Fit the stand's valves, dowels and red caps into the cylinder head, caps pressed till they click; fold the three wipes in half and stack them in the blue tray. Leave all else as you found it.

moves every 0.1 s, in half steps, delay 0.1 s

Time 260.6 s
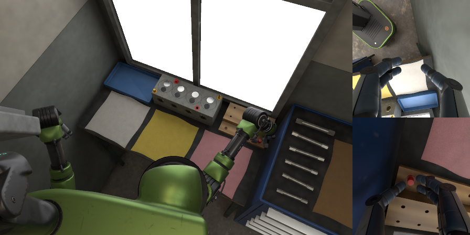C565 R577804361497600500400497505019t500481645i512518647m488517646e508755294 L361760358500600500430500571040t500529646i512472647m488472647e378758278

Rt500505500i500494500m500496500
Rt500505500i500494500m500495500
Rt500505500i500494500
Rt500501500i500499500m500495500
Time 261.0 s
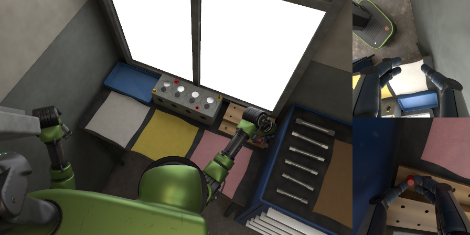C565 R577804362497600500400497505008t500487646i512512648m488512646e508755294 L361760358500600500430500571040t500529646i512472647m488472647e378758278

Rt500499500m500495500
Rm500495500
Ri500499499m500495500
Rt500504499i500496499m500499500
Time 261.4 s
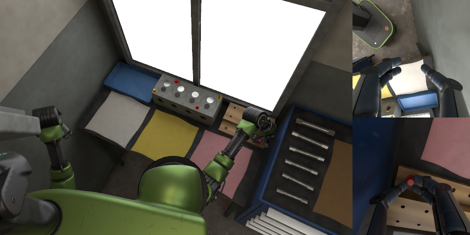C565 R577804362497600500400497505007t500485646i512512647m488507647e508755294 L361760358500600500430500571040t500529646i512472647m488472647e378758278

Rt500507497i500494498m500498498
Rt500508497i500493498m500498498
Ri500492497
hold
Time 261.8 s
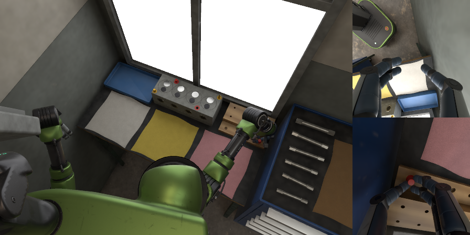C565 R577804362497600500400497505003t500489645i512512647m488504645e508755294 L361760358500600500430500571040t500529646i512472647m488472647e378758278

hold
R499494498
R499488498t500504499i500492497
R499482498t500502500i500494498m500502501
R499480498
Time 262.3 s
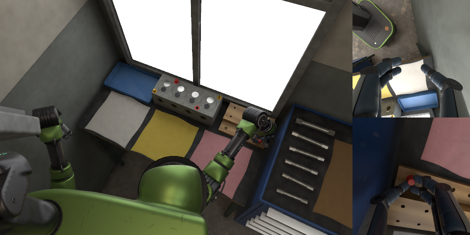C565 R577803362497600500400497505003t500488645i512512647m488504645e508755294 L361760358500600500430500571040t500529646i512472647m488472647e378758278

R499478498
R498472499
R492452502
R483430507
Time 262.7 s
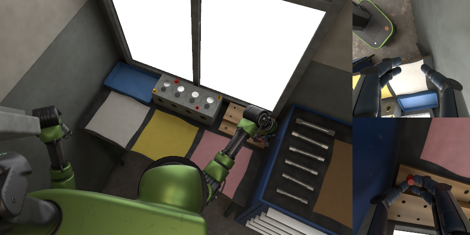C565 R577799361497600500400497505004t500488646i512512647m488506646e508755295 L361760358500600500430500571040t500529646i512472647m488472647e378758278

R468418513
R451420519500496500500
R433434528500494500500
R421446536501492502500t500504498m500499500
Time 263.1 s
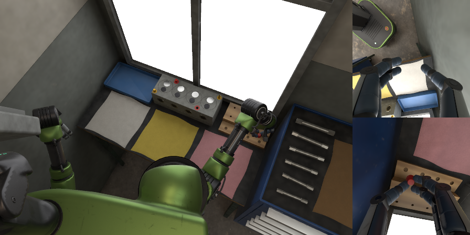C565 R571786364498600501400498504004t500488646i512512647m488506646e507754297 L361760358500600500430500571040t500529646i512472647m488472647e378758278

R411456540501490502500t500505498i500493498
R410458543501490504500i500493497m500498499
R408460541501490504500t500505498i500492497
R408460541501490504500t500506498
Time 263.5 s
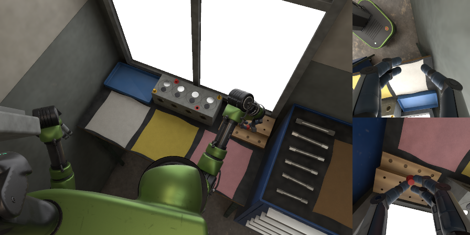C565 R556778372497600501400497498003t500488645i512512647m488505645e504754300 L361760358500600500430500571040t500529646i512472647m488472647e379758278

R408462541501490502500t500504498i500493497m500501500
R408466541501490502500t500502499i500494498m500502501
R406476542501490504500
R404486542501492504500
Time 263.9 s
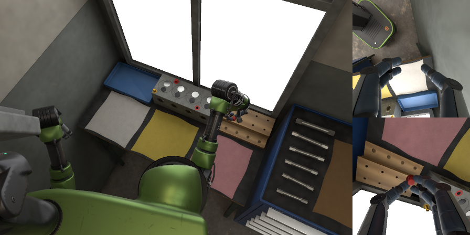C565 R541772379496600501400496492004t500488645i512512647m488505645e500753304 L361760358500600500430500571040t500529646i512472647m488472647e379758278

R402494543501492502500
R402496543501492502500
R402496543501492502500
R404496542501492504500
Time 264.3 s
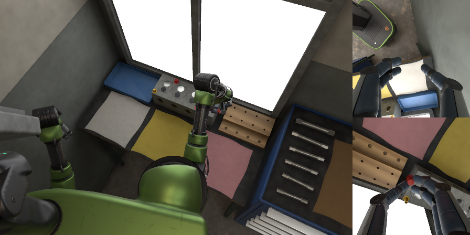C565 R524771388495600501401495488004t500487645i512512647m488506646e496752309 L360760358500600500430500571040t500529646i512472647m488472647e379758278

R408498541
R415502537502494501500
R439514527
R462524514
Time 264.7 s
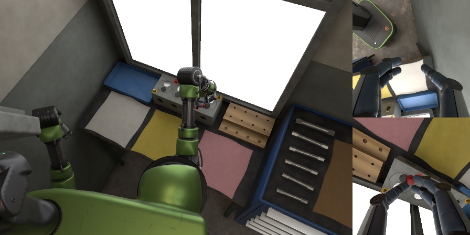C565 R508771395494600501401494484004t500487645i512512647m488506646e491750313 L360760358500600500430500571040t500529646i512472647m488472647e379758278

R483530507
R490528503
R494524502
R496516499
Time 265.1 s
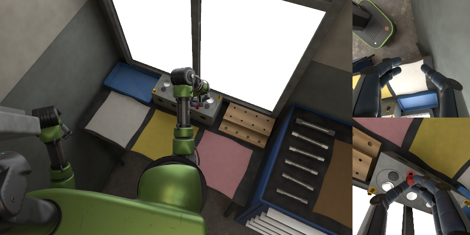C565 R505776397494600501402494483004t500487645i512512647m488506646e490750312 L360760358500600500430500571040t500529646i512472647m488472647e379758278

R498510499
hold
R499500498
hold
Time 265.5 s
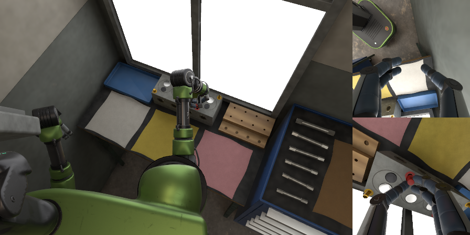C565 R504778397494600502402494483004t500487645i512512647m488506646e490750312 L360760358500600500430500571040t500529646i512472647m488472647e379758278

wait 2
R500500500
R500502500
R500504500
R501504498
R501504498
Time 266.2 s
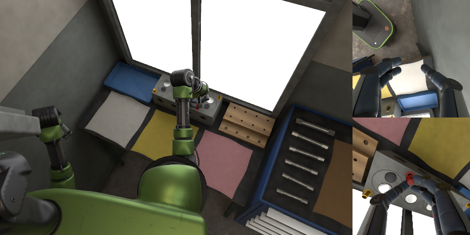C565 R504779397494600502402494483004t500487645i512512647m488506646e490750312 L360760358500600500430500571040t500529646i512472647m488472647e379758278

R501504498
R499504498
R499504498
R499504498
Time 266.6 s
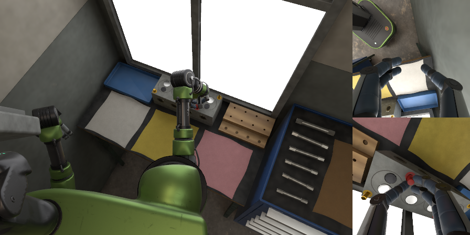C565 R504780397494600502402494483004t500487645i512512647m488506646e490751311 L360760358500600500430500571040t500529646i512472647m488472647e379758278

R499504498
R499504498
R499504498
R499504498
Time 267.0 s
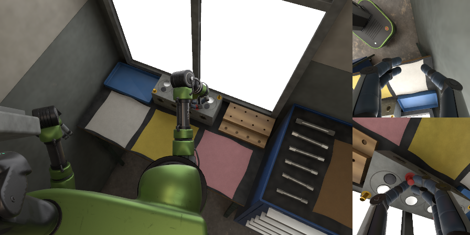C565 R504781397494600502402494483004t500487645i512512647m488506646e490751311 L360760358500600500430500571040t500529646i512472647m488472647e379758278

R499506498
hold
R501504498
hold
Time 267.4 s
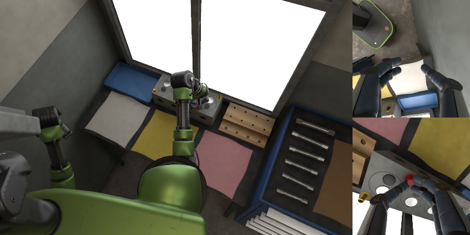C565 R504782397494600502402494483004t500487645i512512647m488506646e490751311 L360760358500600500430500571040t500529646i512472647m488472647e379758278

hold
hold
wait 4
R501500498
hold
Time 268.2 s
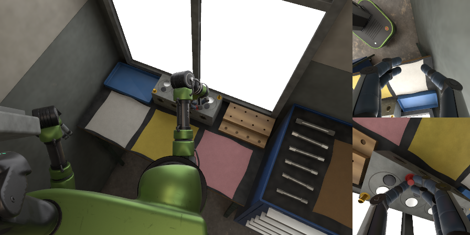C565 R504782397494600502402494483004t500487645i512512647m488506646e490751311 L360760358500600500430500571040t500529646i512472647m488472647e379758278

hold
Rt500505498i500492497m500498499
Rt500508497i500490496m500496498
hold
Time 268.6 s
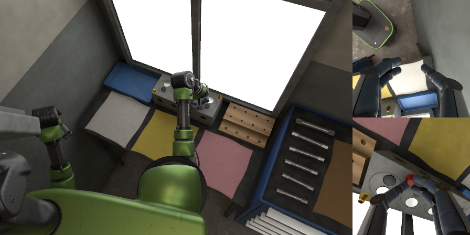C565 R504782397494600502402494483003t500488645i512512647m488504645e490751311 L360760358500600500430500571040t500529646i512472647m488472647e379758278

hold
R499500498i500489496
hold
R499502498
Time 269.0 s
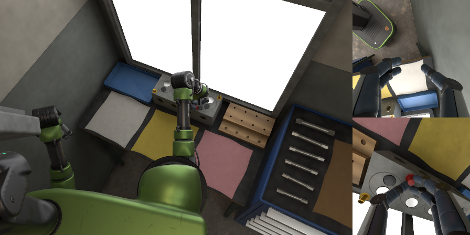C565 R504782397494600502402494483001t500489645i512512647m488502644e490751311 L360760358500600500430500571040t500529646i512472647m488472647e379758278

hold
R499504498i500488495
Rt500509496i500487494m500497499
R499504498t500511496i500486494m500496499
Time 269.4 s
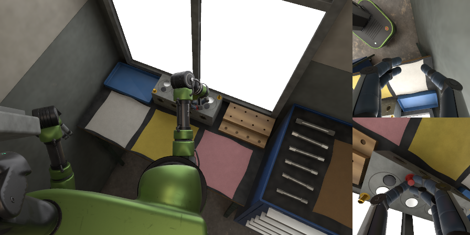C565 R504782397494600502402494483001t500489645i512511647m488502644e490751311 L360760358500600500430500571040t500529646i512472647m488472647e379758278

R499504498t500513495i500484494m500495498
R501506498t500514494i500483493m500495498
Rt500516493i500481492m500495497
Rt500515493i500481491
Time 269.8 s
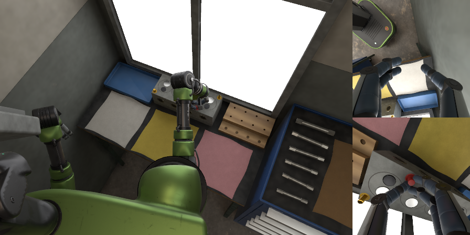C565 R504782397494600502402494483000t500490644i512512647m488499643e490751311 L360760358500600500430500571040t500529646i512472647m488472647e379758278

R499508498i500480491m500495497
hold
R499508498
hold
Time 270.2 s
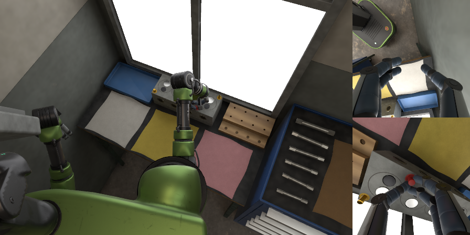C565 R504783397494600502402494483000t500490644i512512647m488498642e490751311 L360760358500600500430500571040t500529646i512472647m488472647e379758278

hold
Rt500512495i500483493m500498499
R499504498t500510496i500484493m500499499
R499502498t500509497i500485494
R499500498t500508497m500499500
Ri500486494m500500501
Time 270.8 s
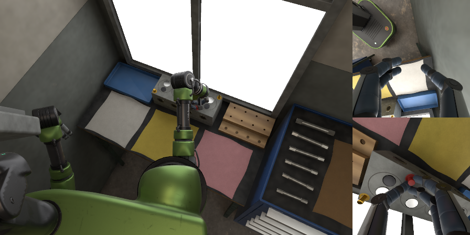C565 R504782397494600501402494483000t500490645i512512647m488499642e490751311 L360760358500600500430500571040t500529646i512472647m488472647e379758278

R499498496i500486495
Rt500508497
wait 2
Rt500508497
R499498498m500500499
hold
R499496498
Rt500506498i500488495m500502501
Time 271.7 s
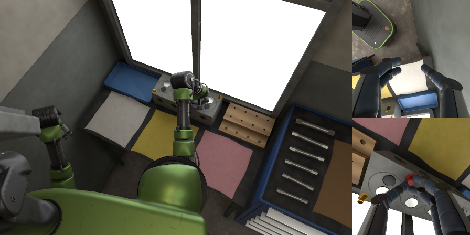C565 R504782397494600501402494483000t500489645i512512647m488500643e490751311 L360760358500600500430500571040t500529646i512472647m488472647e379758278

Rt500503499i500490496m500504502
R501494498i500492497m500504502
hold
R501494498
Rt500505498i500491496
R499492498t500506498i500490496m500499500
R499498498t500507497i500489495m500498499
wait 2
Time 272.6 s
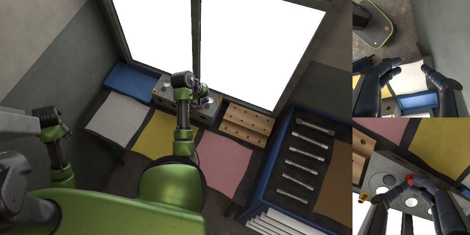C565 R504782397494600502402494483001t500489646i512512647m488502644e490751311 L360760358500600500430500571040t500529646i512472647m488472647e379758278

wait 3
Rt500503499i500494498
Rt500499500i500499500
Rt500498500i500501500m500502500
Rt500497500i500503500m500503500
Rt500497499i500504499m500505500
Rt500493499i500506499m500511501
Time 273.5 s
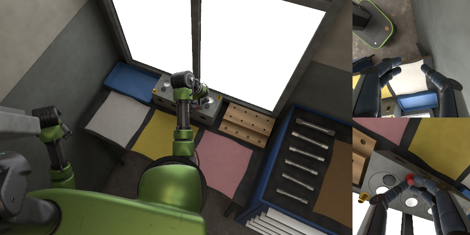C565 R504782397494600502402494483007t500485646i512515647m488504644e490751311 L360760358500600500430500571040t500529646i512472647m488472647e379758278

Rt500495500i500504500m500511502
Rt500497500i500502500m500510502
hold
Rm500504501
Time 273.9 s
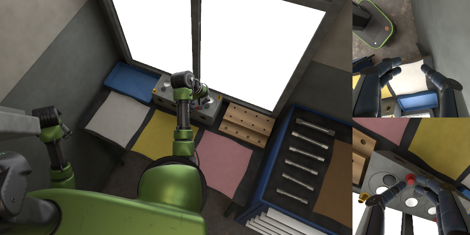C565 R504782397494600502402494483019t500481645i512518647m488516646e490751311 L360760358500600500430500571040t500529646i512472647m488472647e379758278

hold
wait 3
R501492498
R501482498
R501470498
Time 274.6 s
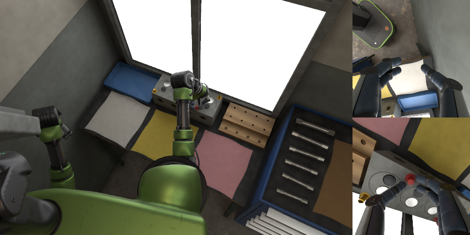C565 R504781397494600502402494483020t500481645i512518647m488518646e490751311 L360760358500600500430500571040t500529646i512472647m488472647e379758278

R497462497500498500500
R481458484500488500500
R466458472500476500500
R452460459500468500500
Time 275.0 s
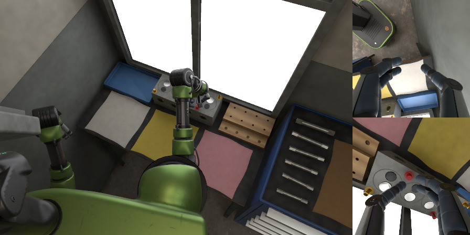C565 R502774395494600501403494477020t500481645i512518647m488518646e489751311 L360760358500600500430500571040t500529646i512472647m488472647e379758278

R444462455501464498500
R437468459501462498500
R429478467501462498500
R425488475499462498500
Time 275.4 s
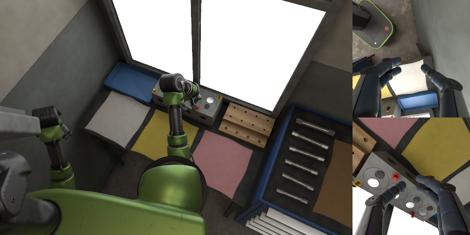C565 R491769389495600501410496457020t500481645i512518647m488518646e486753305 L360760358500600500430500571040t500529646i512472647m488472647e379758278

R420496480500462500500
R419498483500460500500
R419500483500460500500
R419500483499462498500
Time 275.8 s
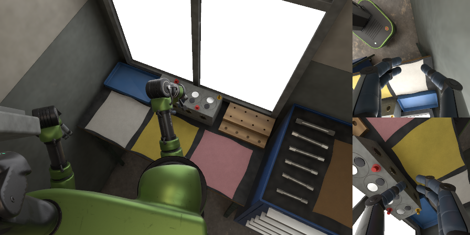C565 R477768386496600500423497437020t500481645i512518647m488518646e483754302 L360760358500600500430500571040t500529646i512472647m488472647e379758278

R419500483502462499500
R419500483502462499500
R421500482502462499500
R419500483500462500500
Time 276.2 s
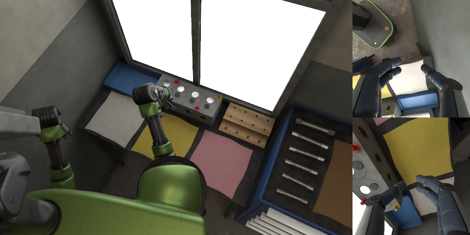C565 R463769383497600499439498421020t500481645i512518647m488518646e480755299 L360760358500600500430500571040t500529646i512472647m488472647e379758278

R421500482499462498500
R419500483501462498500
R419500483502462499500
R419500483502462499500
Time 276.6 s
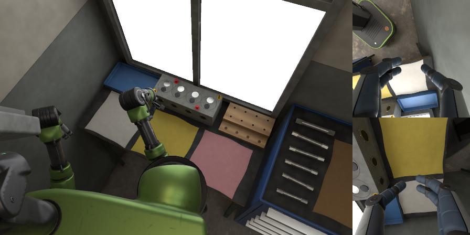C565 R449769381499600499458499409020t500481645i512518647m488518646e476755298 L360760358500600500430500571040t500529646i512472647m488472647e379758278

R421500484500462500500
R427500484500464500500
R434498487500468500500
R449498487500476500500
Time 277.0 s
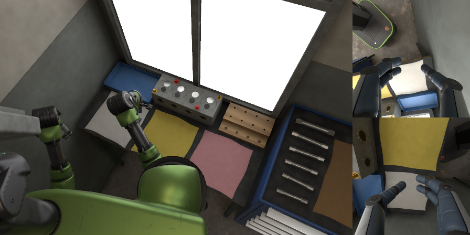C565 R436769379500600499479499402020t500481645i512518647m488518646e473754298 L360760358500600500430500571040t500529646i512472647m488472647e379758278

R462498490500482500500
R479500493
hold
hold
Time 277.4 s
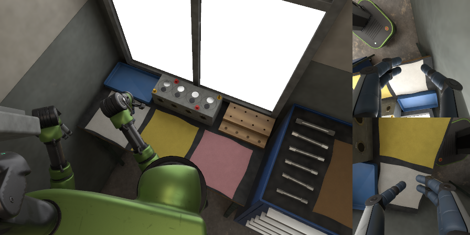C565 R431769378500600499487499401020t500481645i512518647m488518646e471754298 L360760358500600500430500571040t500529646i512472647m488472647e379758278

hold
hold
B498495497
R501498498 B493486492
B488476485
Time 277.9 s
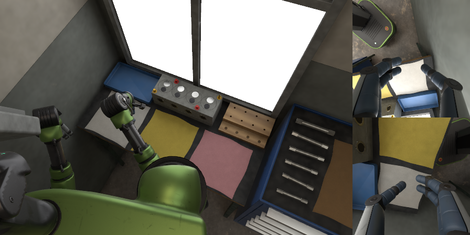C565 R433769377501600499486499401020t500481645i512518647m488518646e474754297 L362760358501600500430501572040t500529646i512472647m488472647e381758278

B483466479
B478457474
B474450470
B471445466
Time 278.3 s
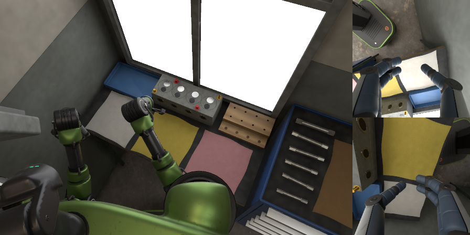C565 R461769369500600499479499402020t500481645i512518647m488518646e495754286 L389760355500600500436500577040t500529646i512472647m488472647e401758274

B469441463
B468439462
B467438462
B468439462
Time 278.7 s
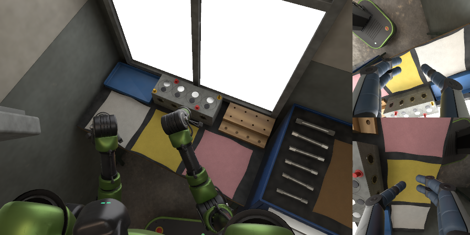C565 R499769355500600499469499405020t500481645i512518647m488518646e524754268 L426760348500600500444500583040t500529646i512472647m488472647e429758267

B469441463
B472446466
B475452470
B479459475
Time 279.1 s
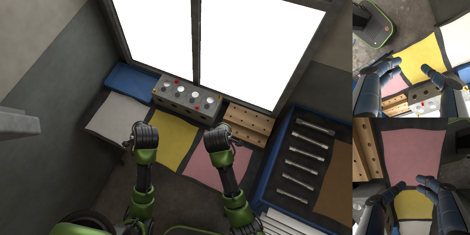C565 R533769337499600499460499409020t500481645i512518647m488518646e549754249 L460759338500600500453500588040t500529646i512472647m488472647e455758257

B483468480
B489477486
B494488492
hold
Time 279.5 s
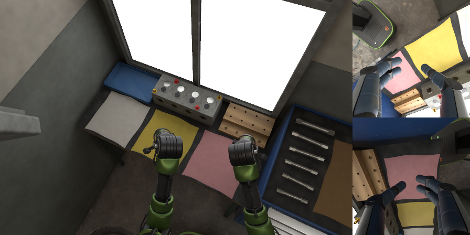C565 R548769328499600499456499410020t500481645i512518647m488518646e560754240 L475759332500600500457500590040t500529646i512472647m488472647e466758252

hold
hold
hold
hold
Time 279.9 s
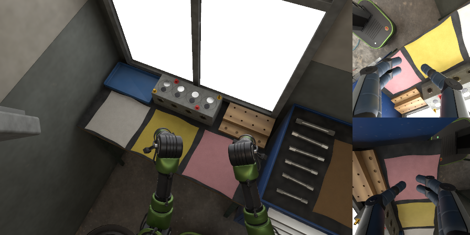C565 R547769329500600499456499410020t500481645i512518647m488518646e560754240 L474760333500600500457500590040t500529646i512472647m488472647e466758252

hold
hold
hold
hold
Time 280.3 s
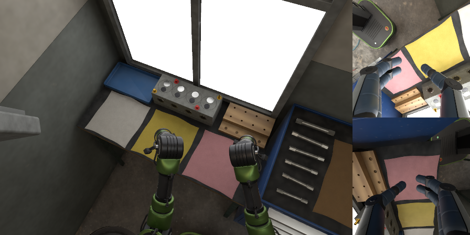C565 R547769328500600499456499410020t500481645i512518647m488518646e560754240 L474760333500600500457500590040t500529646i512472647m488472647e466758252

hold
L503498497
L506500498501496498500
L510500499502494493500
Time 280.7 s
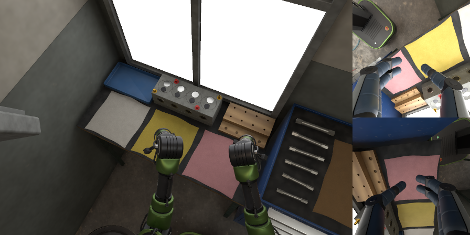C565 R547769329500600499456499410020t500481645i512518647m488518646e560754240 L474760333500600500456500590040t500529646i512472647m488472647e466758252

L513502501504490491500
L515504502503488489500
L520506505505484486500
L524506506506480484500
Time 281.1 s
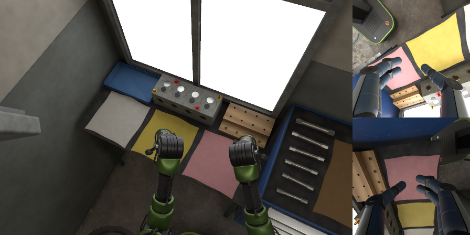C565 R547769329500600499456499410020t500481645i512518647m488518646e560754240 L477761334507600502450501587040t500529646i512472647m488472647e466758251

L529506507507478481500
L531504508506474478500
L534504512508472475500
L535504513507468473500
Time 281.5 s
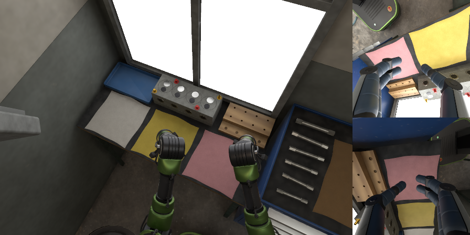C565 R547769329500600499456499410020t500481645i512518647m488518646e560754240 L482762335518598508438505578040t500529646i512472647m488472647e466758251

L537504515509466471500
L538504517508462469500
L541502520510460466500
L539502523509456464500
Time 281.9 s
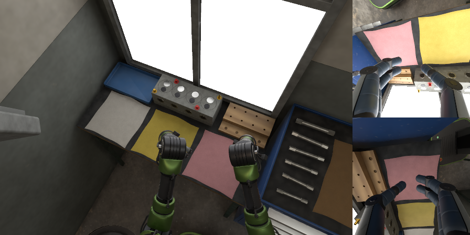C565 R547769329500600499456499410020t500481645i512518647m488518646e560754240 L489763339533593518424515564040t500529646i512472647m488472647e466759250

L538500527511454464500
L536498527510450462500
L533496530510448460500
L529494531509444458500
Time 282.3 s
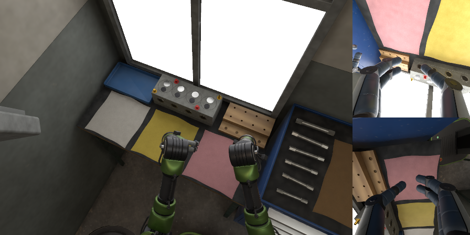C565 R547769329500600499456499410020t500481645i512518647m488518646e560754240 L496762344545582535414530541040t500529646i512472647m488472647e465759249

L525494533509442458500
L520494534509440458500
L513496534509438456500
L507496533506436455500
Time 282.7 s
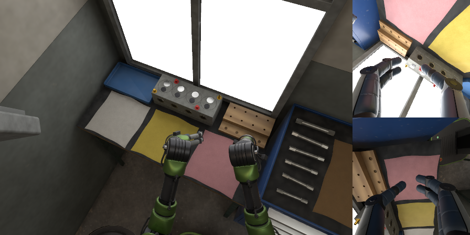C565 R547769329500600499456499410020t500481645i512518647m488518646e560754240 L500761351548568555415551512040t500529646i512472647m488472647e465759247

L500498531506432455500
L493498529506430455500
L488500526507428457500
L481504522506428455500
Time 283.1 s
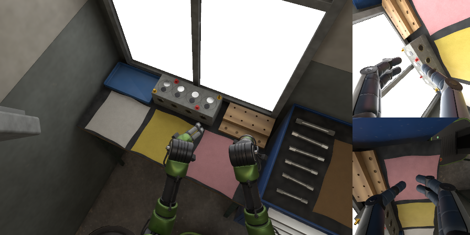C565 R547769329500600499456499410020t500481645i512518647m488518646e560754240 L499761357537554576433572482040t500529646i512472647m488472647e465759246

L476508517505426455500
L470512510505424455500
L466514505503424458500
L463518500503422458500
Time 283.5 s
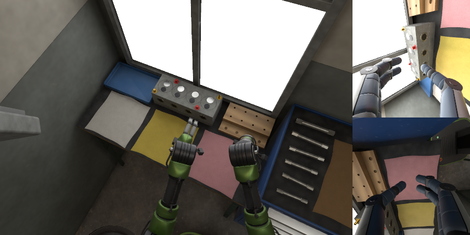C565 R547769329500600499456499410020t500481645i512518647m488518646e560754240 L494763360513545588467586461040t500529646i512472647m488472647e465759244

L460520496503422458500
L461520492503422456500
L461520488505422455500
L465520485505422455500
